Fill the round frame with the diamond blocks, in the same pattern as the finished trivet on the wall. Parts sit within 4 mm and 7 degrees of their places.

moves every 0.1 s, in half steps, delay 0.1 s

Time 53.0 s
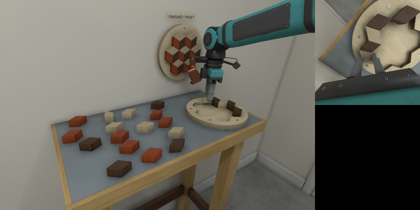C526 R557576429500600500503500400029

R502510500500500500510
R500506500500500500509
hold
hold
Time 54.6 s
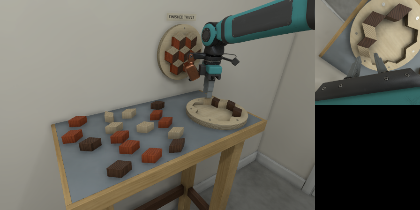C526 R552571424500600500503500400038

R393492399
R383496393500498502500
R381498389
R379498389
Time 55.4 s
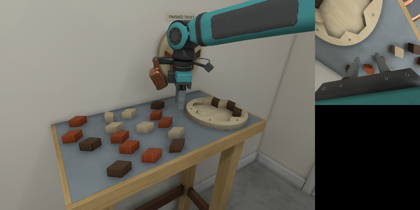C526 R521570396500600501504501400045

R440512444
R461510463
R477506477
hold
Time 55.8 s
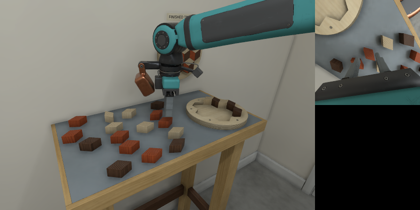C526 R511572388500600500505500400045

hold
hold
hold
R500510498
R500522498
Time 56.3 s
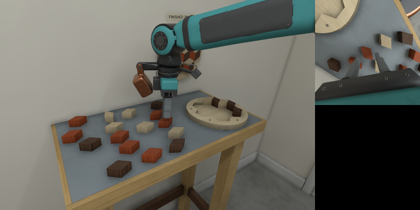C526 R511572387500600500505500400045

R500532498
R500536498
R502530498
R502522498
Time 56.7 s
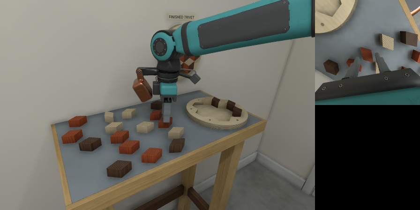C526 R510577387500600500505500400045

hold
hold
hold
R502498498500500500478
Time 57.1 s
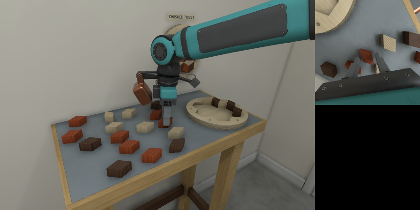C526 R510579387500600500505500400045

hold
hold
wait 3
R502484500
R502470500
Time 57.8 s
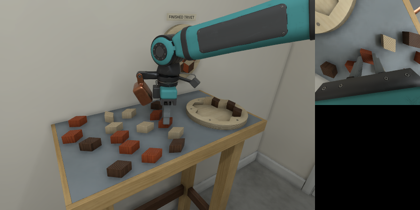C526 R510579387500600500505500400029

R504448500500502500500
R508434502500504500500
R524434507500512500500
R539446516500520500500
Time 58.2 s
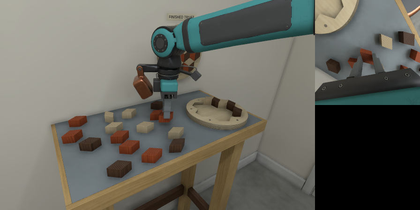C526 R511573387500600500504500400029

R563464526500530500500
R582480536500540500500
R598490542502548498500
R606496545502552498500
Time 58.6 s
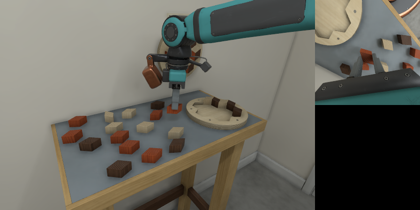C526 R521567392499600499485499401029

R610498546502554498500
R611498547502554500500
R610498549502556499500
R612498548502556499500
